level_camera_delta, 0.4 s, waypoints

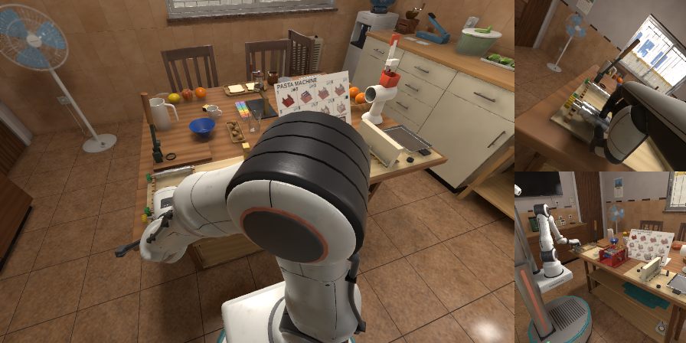R -297 641 418, -11 93 35, -30 -36 88, 8, tips 25 45 154, 25 87 156, 9 62 92, -14 58 82, -30 58 74. Base. Head -18 46. Camera 675, 0 72 70, 100 0 0

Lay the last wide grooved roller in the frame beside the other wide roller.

R526428510501500501492t501511496i502489495m500502498r499502498l500501498 B500500500 E501500
